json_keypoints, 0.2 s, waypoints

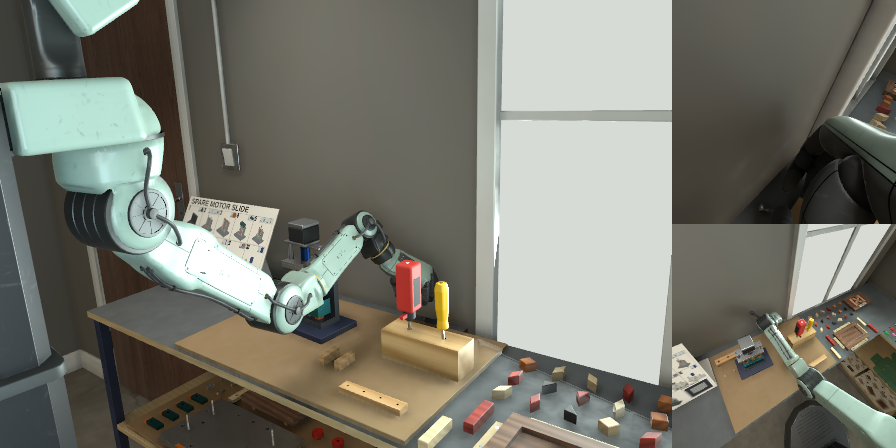R 841 85 62, 28 16 -95, 43 -90 -2, 9, tips 22 35 128, 24 72 129, 8 53 89, -14 48 79. Base. Camera -233 -786 641, 66 71 -26, 72 -69 -6
{"arm": {"points": [806.6, 65.9, 175.2, 834.4, 98.0, 62.1, 846.6, 72.1, 61.4], "thumb": [22.3, 34.6, 127.9], "index": [24.2, 72.0, 129.3], "middle": [7.7, 52.7, 88.6], "ring": [-13.6, 48.4, 79.1]}, "base": [0.0, 0.0, 0.000]}

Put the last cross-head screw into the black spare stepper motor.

{"arm": {"points": [814.8, 65.4, 169.7, 839.5, 91.2, 54.3, 850.3, 66.7, 54.3], "thumb": [22.3, 37.6, 128.9], "index": [24.0, 73.3, 130.4], "middle": [7.7, 52.7, 89.6], "ring": [-13.6, 49.0, 79.9]}, "base": [0.0, 0.0, 0.001]}
